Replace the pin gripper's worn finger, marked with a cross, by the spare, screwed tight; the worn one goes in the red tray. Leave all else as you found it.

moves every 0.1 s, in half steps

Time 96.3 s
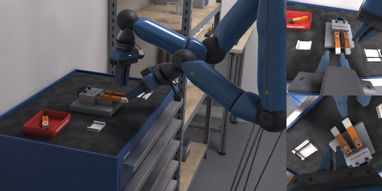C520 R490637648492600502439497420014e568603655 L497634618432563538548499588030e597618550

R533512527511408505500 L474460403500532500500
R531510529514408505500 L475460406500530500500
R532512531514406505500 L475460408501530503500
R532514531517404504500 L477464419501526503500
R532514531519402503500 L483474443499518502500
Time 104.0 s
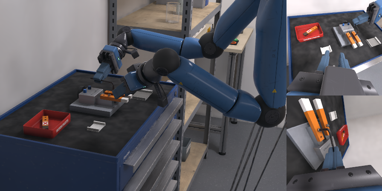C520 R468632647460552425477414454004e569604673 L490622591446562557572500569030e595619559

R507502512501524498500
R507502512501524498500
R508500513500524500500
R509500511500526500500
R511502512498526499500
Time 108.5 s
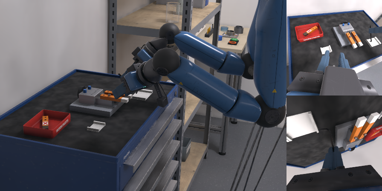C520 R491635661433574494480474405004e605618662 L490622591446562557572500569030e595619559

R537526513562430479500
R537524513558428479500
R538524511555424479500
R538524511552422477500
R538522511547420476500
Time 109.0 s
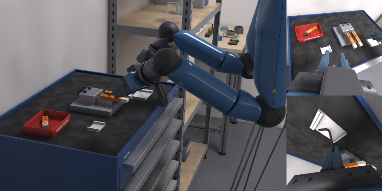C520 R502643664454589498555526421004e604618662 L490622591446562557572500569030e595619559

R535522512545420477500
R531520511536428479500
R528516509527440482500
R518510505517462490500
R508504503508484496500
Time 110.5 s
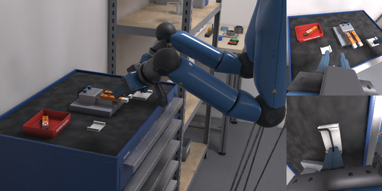C520 R509648667469595500591529471004e603618662 L490622591446562557572500569030e595619559

R500522500
R500520500
R500516500
R501512498
hold
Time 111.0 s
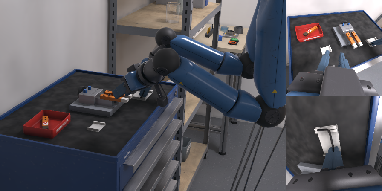C520 R509652667469595501591530471004e604618662 L490622591446562557572500569030e595619559

hold
R502502501497500501500
hold
hold
R501504498498500499515
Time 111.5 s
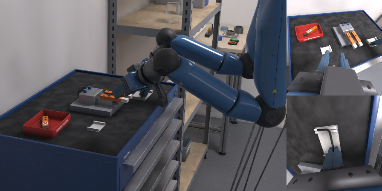C520 R509652667468595500591531471004e604618662 L490622591446562557572500569030e595619559

hold
hold
hold
hold
hold
R504500501
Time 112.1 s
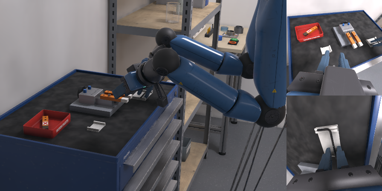C520 R509652667468595500591531471018e604618662 L490622591446562557572500569030e595619559

R507490500
R510478500
R515474496
R520470492
R539454485
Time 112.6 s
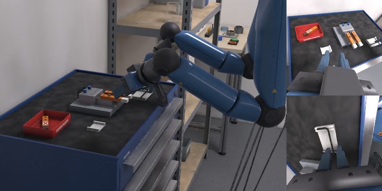C520 R513646666468595500591530471019e606618662 L490622591446562557572500569030e595619559

R555436479
R558434479
R551442481
R532464488
R512484496
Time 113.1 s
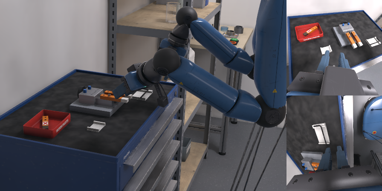C520 R526632661468595500591530471019e612619662 L490622591446562557572500569030e595619559

R501496498
hold
hold
hold
hold
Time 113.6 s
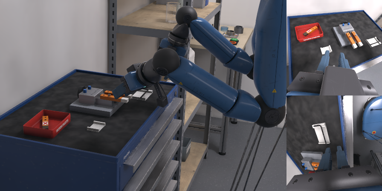C520 R525632661468595499591530471019e611619662 L490622591446562557572500569030e595619559

hold
hold
hold
hold
hold
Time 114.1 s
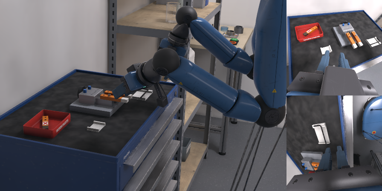C520 R525632661469595499591530471019e611619662 L490622591446562557572500569030e595619559

hold
hold
hold
hold
hold
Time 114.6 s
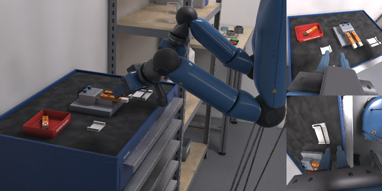C520 R525632661468595499591530471019e611619662 L490622591446562557572500569030e595619559

done
